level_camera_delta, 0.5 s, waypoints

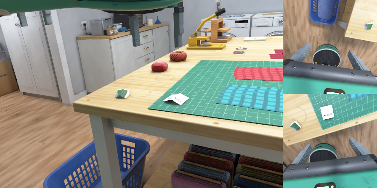R 29 75 555, 0 100 -1, 80 0 -60, 110. L -337 5 750, 0 100 0, 87 0 -50, 110. Camera 1043, -3 35 94, 100 9 0

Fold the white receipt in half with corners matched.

done
